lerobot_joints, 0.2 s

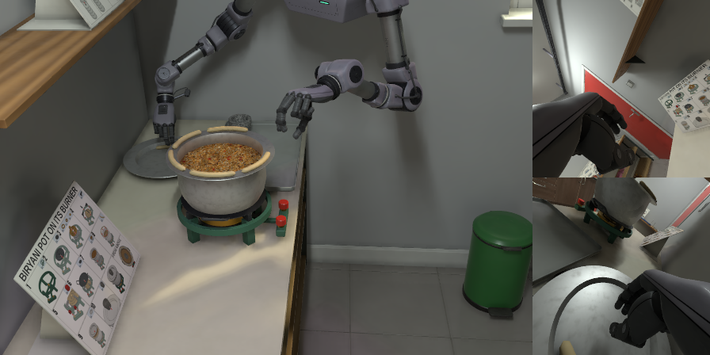R joints -9 40 70 85 -54 -81, 325 -483 75, 0 2 -100, 69 72 1, 21, tips 15 29 124, 22 65 125, 5 64 125, -11 40 66, -27 37 60. L joints -10 15 132 0 -46 0, 498 321 448, 64 17 -75, -76 20 -61, 34, tips 15 -23 124, 23 -71 126, 5 -71 126, -11 -40 66, -27 -38 59. Torso joints 635. Base. Camera 1460 1295 1122, -58 -64 -51, -73 68 -4
{"right_j1.pos": -8.7, "right_j2.pos": 39.7, "right_j3.pos": 69.8, "right_j4.pos": 85.3, "right_j5.pos": -53.8, "right_j6.pos": -81.5, "right_grip.pos": 22, "right_thumb_x.pos": 14.9, "right_thumb_y.pos": 28.8, "right_thumb_z.pos": 124.2, "right_index_x.pos": 22.1, "right_index_y.pos": 65.2, "right_index_z.pos": 125.4, "right_middle_x.pos": 5.0, "right_middle_y.pos": 64.5, "right_middle_z.pos": 125.3, "right_ring_x.pos": -11.3, "right_ring_y.pos": 40.1, "right_ring_z.pos": 66.2, "right_little_x.pos": -27.0, "right_little_y.pos": 37.4, "right_little_z.pos": 59.7, "left_j1.pos": -9.6, "left_j2.pos": 14.8, "left_j3.pos": 132.1, "left_j4.pos": 0.2, "left_j5.pos": -45.8, "left_j6.pos": -0.4, "left_grip.pos": 35, "left_thumb_x.pos": 15.3, "left_thumb_y.pos": -22.6, "left_thumb_z.pos": 124.4, "left_index_x.pos": 22.6, "left_index_y.pos": -71.0, "left_index_z.pos": 125.7, "left_middle_x.pos": 5.0, "left_middle_y.pos": -71.5, "left_middle_z.pos": 125.7, "left_ring_x.pos": -11.3, "left_ring_y.pos": -40.5, "left_ring_z.pos": 65.6, "left_little_x.pos": -27.1, "left_little_y.pos": -37.7, "left_little_z.pos": 59.1, "t1.pos": 634.7, "forward.pos": 0.0, "left.pos": 0.0, "turn_left.pos": 0.0}

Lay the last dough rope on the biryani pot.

{"right_j1.pos": -9.0, "right_j2.pos": 39.4, "right_j3.pos": 70.1, "right_j4.pos": 85.1, "right_j5.pos": -53.6, "right_j6.pos": -81.3, "right_grip.pos": 22, "right_thumb_x.pos": 15.0, "right_thumb_y.pos": 29.3, "right_thumb_z.pos": 124.4, "right_index_x.pos": 22.3, "right_index_y.pos": 65.6, "right_index_z.pos": 125.4, "right_middle_x.pos": 5.0, "right_middle_y.pos": 63.9, "right_middle_z.pos": 124.9, "right_ring_x.pos": -11.3, "right_ring_y.pos": 40.1, "right_ring_z.pos": 66.5, "right_little_x.pos": -27.0, "right_little_y.pos": 37.4, "right_little_z.pos": 60.2, "left_j1.pos": -10.0, "left_j2.pos": 15.9, "left_j3.pos": 132.2, "left_j4.pos": 0.2, "left_j5.pos": -45.5, "left_j6.pos": 0.6, "left_grip.pos": 35, "left_thumb_x.pos": 15.2, "left_thumb_y.pos": -22.7, "left_thumb_z.pos": 124.4, "left_index_x.pos": 22.6, "left_index_y.pos": -71.5, "left_index_z.pos": 125.7, "left_middle_x.pos": 5.0, "left_middle_y.pos": -71.4, "left_middle_z.pos": 125.7, "left_ring_x.pos": -11.4, "left_ring_y.pos": -40.5, "left_ring_z.pos": 65.7, "left_little_x.pos": -27.2, "left_little_y.pos": -37.9, "left_little_z.pos": 58.7, "t1.pos": 634.7, "forward.pos": 18.7, "left.pos": -33.7, "turn_left.pos": -3.4}
